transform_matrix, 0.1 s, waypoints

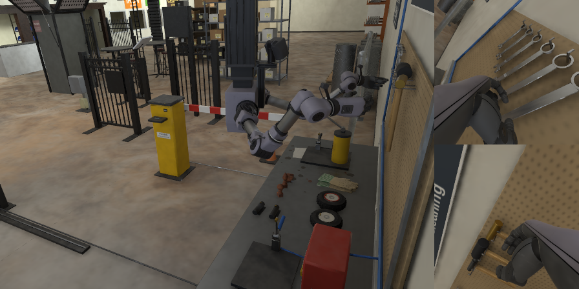R 531 -546 853, 41 91 9, 91 -41 -7, 31, tips 15 24 124, 22 69 125, 5 69 125, -13 69 121, -33 71 109. L 824 180 727, 89 -46 -6, -44 -87 21, 18, tips 16 -24 108, 23 -69 110, 5 -43 74, -11 -40 66, -27 -38 59. Base. Camera 267 -1780 1196, -22 88 -42, 97 22 -5
right matrix: 0.024 0.910 0.414 0.531 -0.105 -0.410 0.906 -0.546 0.994 -0.066 0.085 0.853; gripper: 0.031; thumb: 0.015 0.024 0.124; index: 0.022 0.069 0.125; middle: 0.005 0.069 0.125; ring: -0.013 0.069 0.121; little: -0.033 0.071 0.109
left matrix: 0.150 -0.440 0.885 0.824 0.164 -0.872 -0.462 0.180 0.975 0.215 -0.058 0.727; gripper: 0.018; thumb: 0.016 -0.024 0.108; index: 0.023 -0.069 0.110; middle: 0.005 -0.043 0.074; ring: -0.011 -0.040 0.066; little: -0.027 -0.038 0.059
base: 0.000 0.000 0.000

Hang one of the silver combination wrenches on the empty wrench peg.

right matrix: 0.022 0.903 0.429 0.532 -0.105 -0.425 0.899 -0.547 0.994 -0.065 0.085 0.853; index: 0.023 0.070 0.125
left matrix: 0.150 -0.441 0.885 0.784 0.164 -0.872 -0.462 0.189 0.975 0.214 -0.058 0.708; thumb: 0.015 -0.024 0.108
